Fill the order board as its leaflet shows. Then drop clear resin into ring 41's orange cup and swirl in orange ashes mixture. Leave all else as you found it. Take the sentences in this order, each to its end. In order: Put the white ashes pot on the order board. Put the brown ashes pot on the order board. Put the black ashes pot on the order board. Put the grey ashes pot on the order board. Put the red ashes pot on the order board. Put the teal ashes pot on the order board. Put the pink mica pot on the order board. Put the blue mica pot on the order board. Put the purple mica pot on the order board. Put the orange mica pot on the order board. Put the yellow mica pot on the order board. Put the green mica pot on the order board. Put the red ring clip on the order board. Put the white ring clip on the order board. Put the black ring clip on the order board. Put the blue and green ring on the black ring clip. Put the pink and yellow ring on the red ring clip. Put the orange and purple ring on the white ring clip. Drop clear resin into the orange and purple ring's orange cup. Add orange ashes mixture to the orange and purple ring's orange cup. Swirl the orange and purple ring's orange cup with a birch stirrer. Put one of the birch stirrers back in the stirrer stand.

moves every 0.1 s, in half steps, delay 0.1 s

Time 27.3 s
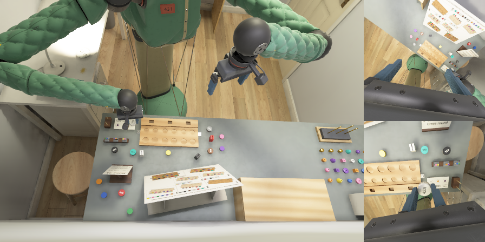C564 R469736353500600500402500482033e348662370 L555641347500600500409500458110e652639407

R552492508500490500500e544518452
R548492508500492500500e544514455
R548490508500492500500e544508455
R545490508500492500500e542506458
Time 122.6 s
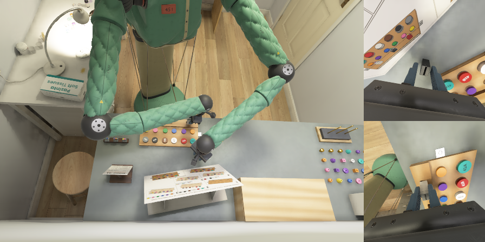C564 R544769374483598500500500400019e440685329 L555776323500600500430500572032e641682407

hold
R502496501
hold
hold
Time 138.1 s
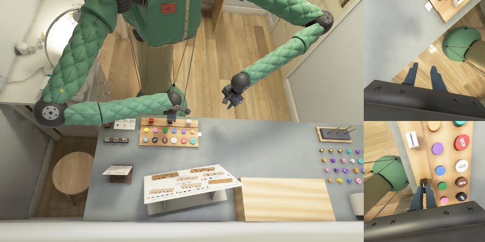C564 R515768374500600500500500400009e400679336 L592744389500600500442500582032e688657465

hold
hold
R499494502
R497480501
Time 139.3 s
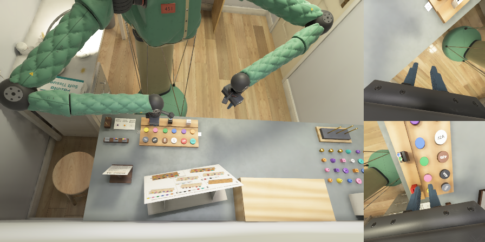C564 R486761360500600500500500400020e370664349 L592744389500600500442500582032e688657465

R410502462
R413502461
R413502461e444466549
R411506460
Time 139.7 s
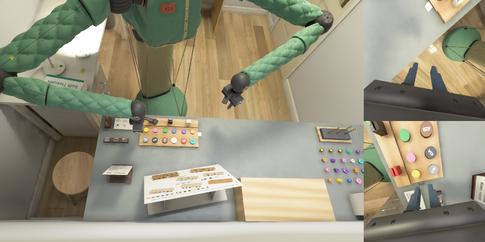C564 R469762352500600500500500400020e354657362 L592744389500600500442500582032e688657465

R414510463
R429518470
R448524477
R470526487
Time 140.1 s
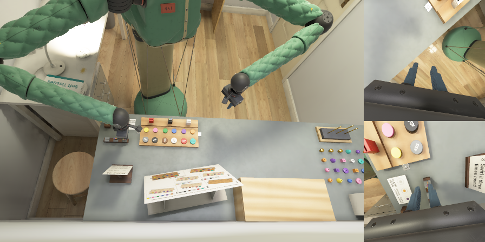C564 R453766344500600500500500400020e345653371 L592744389500600500442500582032e688657465

R488526497
R497518501
R501508503
hold
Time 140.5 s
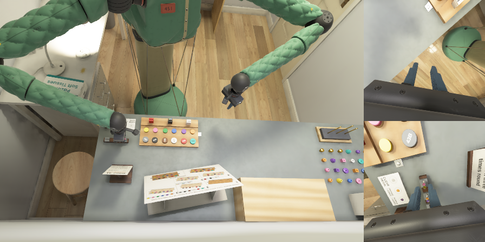C564 R451771344500600500500500400020e345654371 L592744389500600500442500582032e688657465

R501498503
hold
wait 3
R503496502
hold
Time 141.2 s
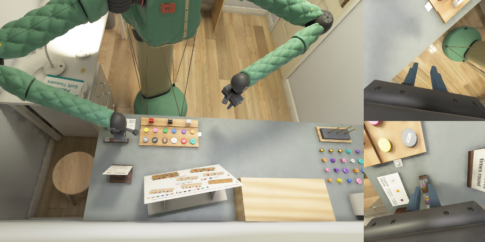C564 R452771344500600500500500400020e345654371 L592744389500600500442500582032e688657465

hold
R501498503
R501508503
R501516503
R501518503
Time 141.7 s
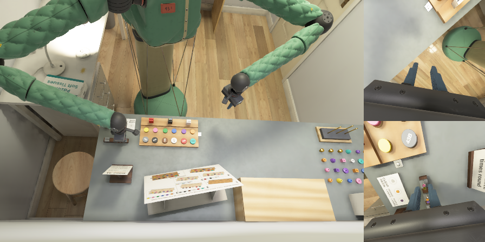C564 R452773344500600500500500400020e346655371 L592744389500600500442500582032e688657465

R501516503
R502508504
R502500504
hold
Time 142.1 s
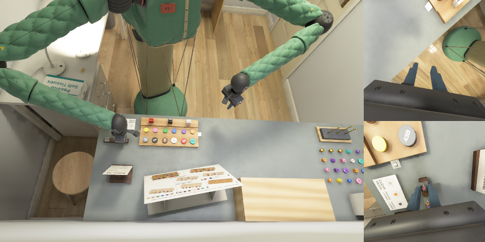C564 R452776344500600500500500400020e347656370 L592744389500600500442500582032e688657465

hold
R501498503500500500487
hold
hold
hold
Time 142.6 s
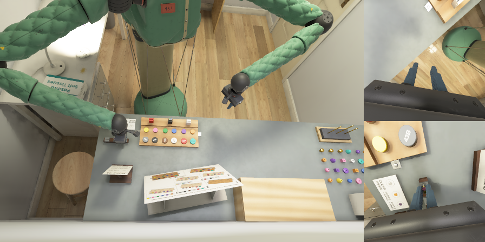C564 R452776344500600500500500400009e347656370 L592744389500600500442500582032e688657465

R501486503
R501468503500500500497
R511454512
R532448528e510490485
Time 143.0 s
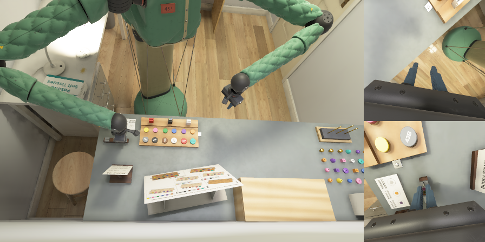C564 R452772344500600500500500400009e345654371 L592744389500600500442500582032e688657465

R553450543
R567460554500500500497
R573472560500500500497
R575476564
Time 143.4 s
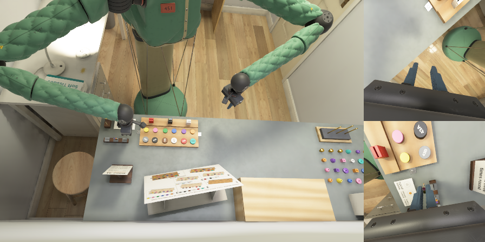C564 R464763354500600500500500400009e351656365 L592744389500600500442500582032e688657465

R573476563
R575476564e566526440
R570486561
R562500551
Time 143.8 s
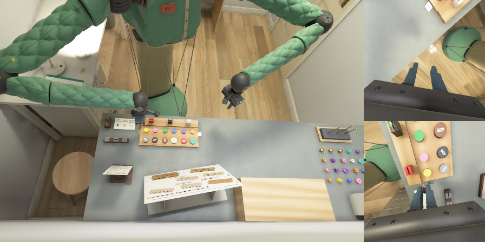C564 R482758369500600500500500400009e364662354 L592744389500600500442500582032e688657465

R541514537
R521522519
R504524508
R499516504
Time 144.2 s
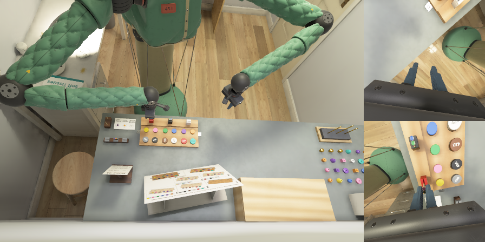C564 R487763374500600500500500400009e371668350 L592744389500600500442500582032e688657465

R499506502
hold
hold
hold
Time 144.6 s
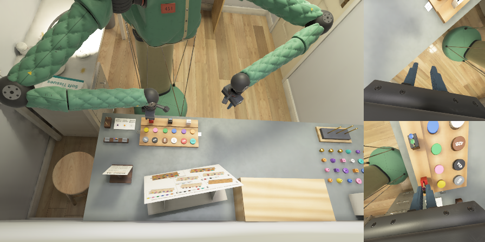C564 R487764374500600500500500400009e371668350 L592744389500600500442500582032e688657465

R502502501
R502506501
R501510503
R499514504
R499514504
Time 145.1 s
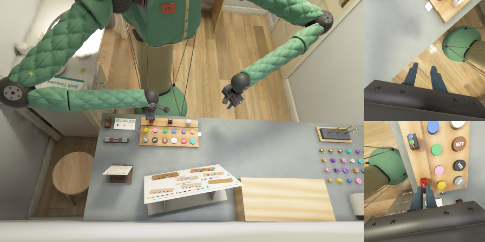C564 R488766374500600500500500400009e371670350 L592744389500600500442500582032e688657465

R499512502
R500506500
hold
hold
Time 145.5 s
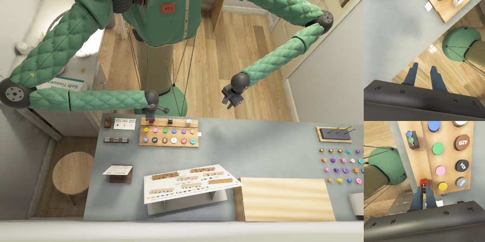C564 R488768374500600500500500400009e372670350 L592744389500600500442500582032e688657465

R501498503
hold
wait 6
R501498503500500500511
hold
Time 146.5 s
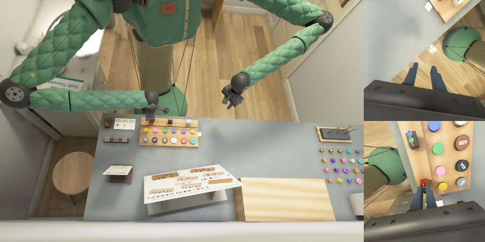C564 R488768374500600500500500400009e372670350 L592744389500600500442500582032e688657465

hold
hold
R499494502
R497480501
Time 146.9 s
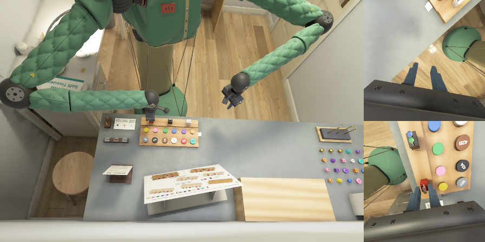C564 R488768374500600500500500400020e371670350 L592744389500600500442500582032e688657465

R492466497
R472462484
R449468471
R432482462
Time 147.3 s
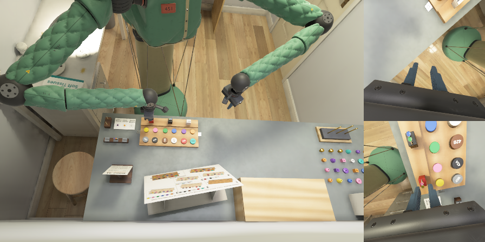C564 R482761370500600500500500400020e363664355 L592744389500600500442500582032e688657465

R422494455
R417502452
R419504451
R419504451e455464547
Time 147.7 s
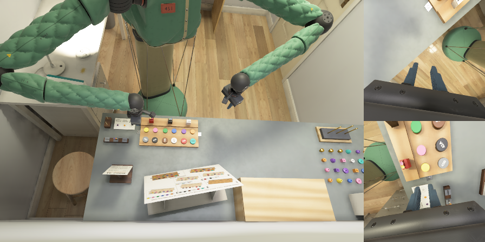C564 R466761360500600500500500400020e349656367 L592744389500600500442500582032e688657465

R421504453
R423506454
R423508456
R437516465
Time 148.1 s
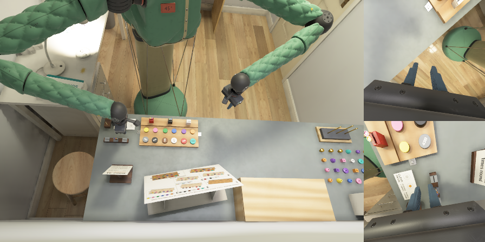C564 R447763348500600500500500400020e339649379 L592744389500600500442500582032e688657465

R451526472
R474530485
R491526496
R500518500
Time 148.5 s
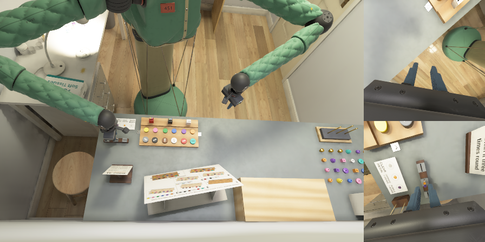C564 R440769344500600500500500400020e338649380 L592744389500600500442500582032e688657465

R501508503
hold
hold
hold
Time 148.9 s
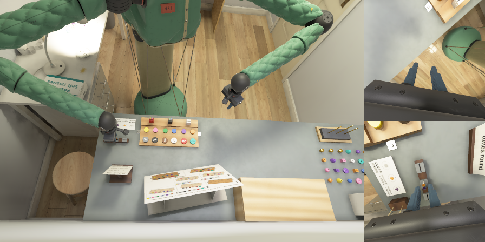C564 R440771344500600500500500400020e338650380 L592744389500600500442500582032e688657465

hold
R502508501
R502518501
R503520502
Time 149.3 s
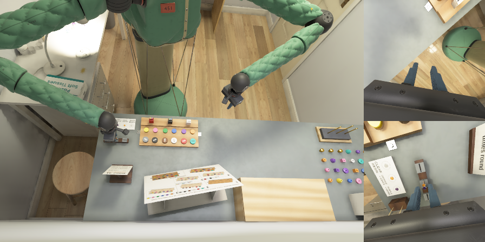C564 R440773344500600500500500400020e339651379 L592744389500600500442500582032e688657465

R502516501
hold
hold
hold
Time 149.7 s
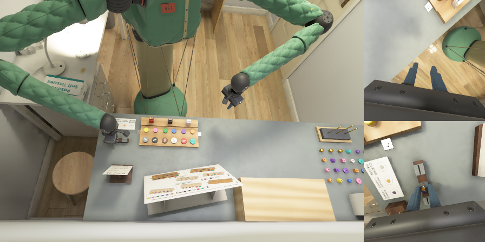C564 R440776343500600500500500400020e340652378 L592744389500600500442500582032e688657465

R501498503
R501498503500500500487
hold
hold
hold
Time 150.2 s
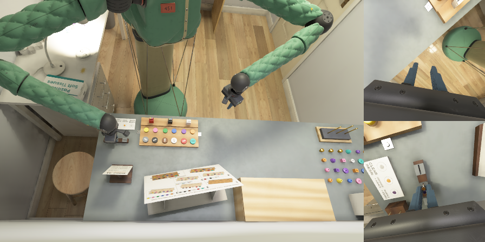C564 R440776344500600500500500400009e340652378 L592744389500600500442500582032e688657465

R501494503
R502478504
R509460504499500502497
R536454512
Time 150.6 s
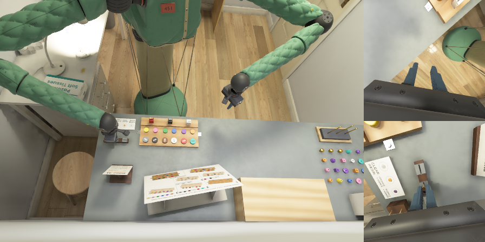C564 R441772344500600500500500400009e339650379 L592744389500600500442500582032e688657465

R562458519500500500497e527508463
R584466525500500500497e542518444
R595476527500500500497e554526433
R598484529500500500497
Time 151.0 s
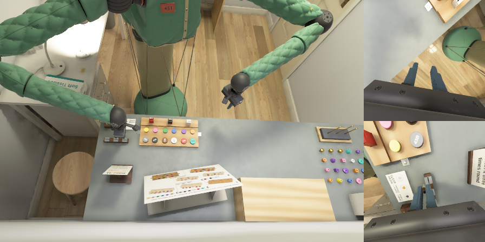C564 R457765349500600500500500400009e346654369 L592744389500600500442500582032e688657465

R595486530500500500497
R597486531
R597486531
R599486532e588532429
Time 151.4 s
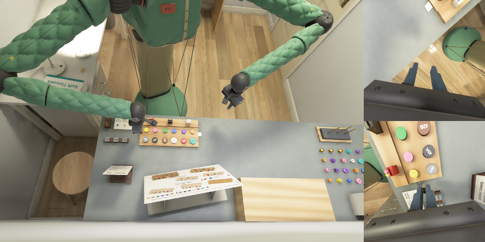C564 R478762355500600500500500400009e361661356 L592744389500600500442500582032e688657465

R600486530e594530430
R601488529e598534435
R595490530e598534443
R595488530e600530446
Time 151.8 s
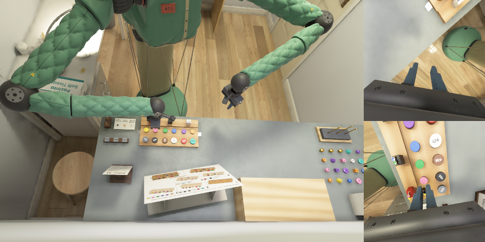C564 R500760361500600500500500400009e382668343 L592744389500600500442500582032e688657465

R597486531
R595488530
R595490530
R597492528e610524465
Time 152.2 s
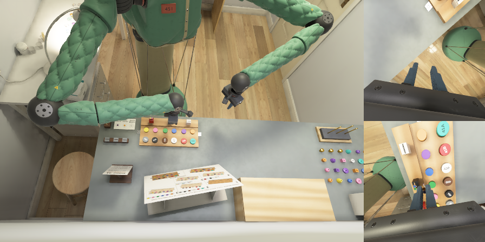C564 R522758368500600500500500400009e404675334 L592744389500600500442500582032e688657465

R595496530
R582504525
R566512520
R542518513
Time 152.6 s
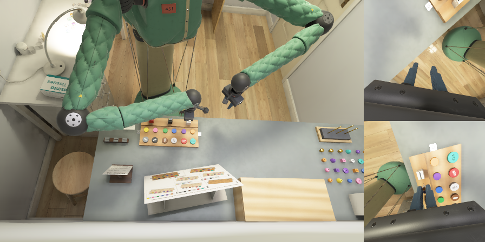C564 R540760373500600500500500400009e425680329 L592744389500600500442500582032e688657465

R517522507
R502520504
R497512501
hold
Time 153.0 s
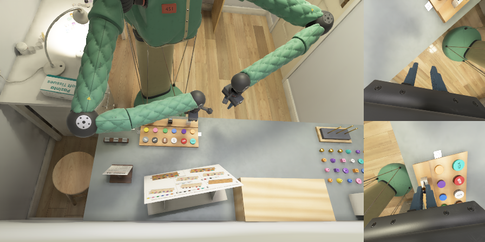C564 R543764374500600500500500400009e428683330 L592744389500600500442500582032e688657465

hold
R499498502
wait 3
R494498501
R493498500
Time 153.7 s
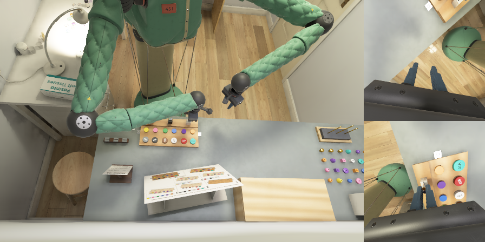C564 R543764374500600500500500400009e428683330 L592744389500600500442500582032e688657465

hold
hold
R499500502
R499504502
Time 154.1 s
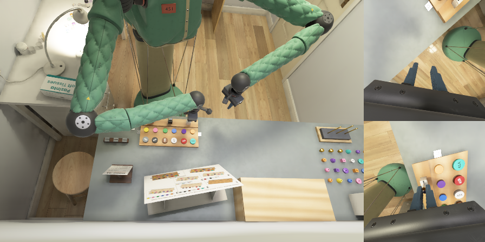C564 R542764374500600500500500400009e427683330 L592744389500600500442500582032e688657465

R499510502
R499514502e507502500
R496514502
R496510502
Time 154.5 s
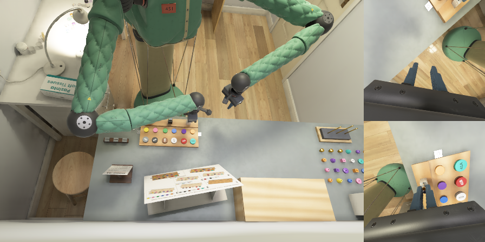C564 R542767374500600500500500400009e428684330 L592744389500600500442500582032e688657465

R499506502
R499502502
R497502501
hold
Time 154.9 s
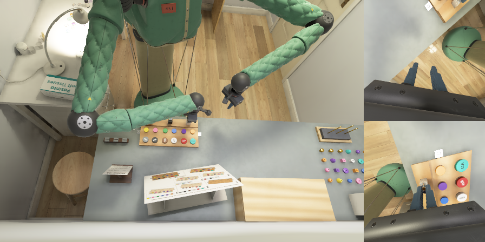C564 R542768374500600500500500400009e428684330 L592744389500600500442500582032e688657465

R497498501
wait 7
R497498501500500500511
hold
hold
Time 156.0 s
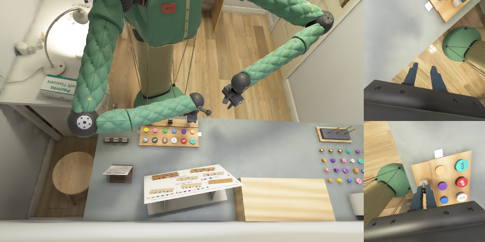C564 R542768374500600500500500400017e428684331 L592744389500600500442500582032e688657465

hold
hold
R496486502
R493472503498502499500
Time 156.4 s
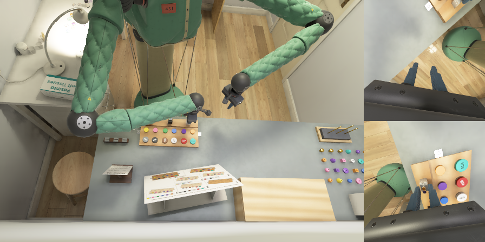C564 R542768374500600500500500400020e428684330 L592744389500600500442500582032e688657465

R473464501500504500500
R442464497500506500500
R417470495500508500500
R405480495500510500500e406474519
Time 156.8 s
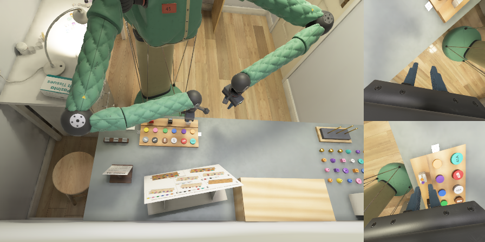C564 R531760373500600499496499400020e415680332 L592744389500600500442500582032e688657465

R400488496500512500500e401472526
R400492496500512500500e400472532
R398494495500514500500
R401494494502514501500
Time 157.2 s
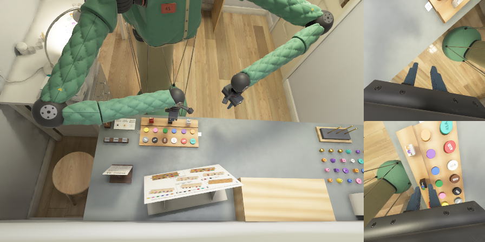C564 R510758371501600499486499401020e392674339 L592744389500600500442500582032e688657465

R400494496501514503500
R401496497499514502500
R402494495500514500500e406462558
R400494496500514500500e408458563
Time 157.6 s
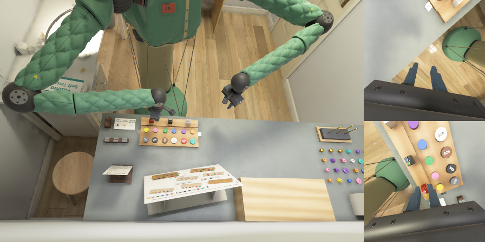C564 R490758370500600499477499403020e368666351 L592744389500600500442500582032e688657465

R401494497500514500500e413456567
R400496496500514500500
R402494495500514500500
R401494497500514500500
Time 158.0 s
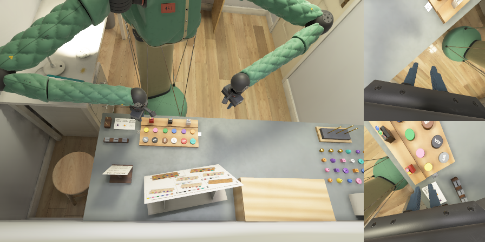C564 R468757368501600500467500406020e348656369 L592744389500600500442500582032e688657465

R404494496500512500500
R400496496501512503500
R402498495501512503500
R404500496500512500500
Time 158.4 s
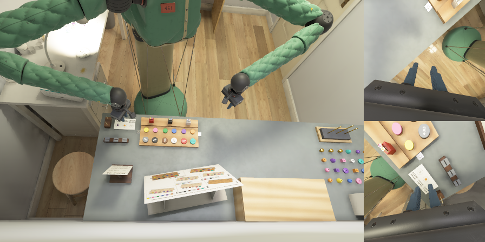C564 R446756366500600500458500409020e333645388 L592744389500600500442500582032e688657465

R413506497500510500500
R426514499500508500500
R446522498500506500500
R472524498499504502500
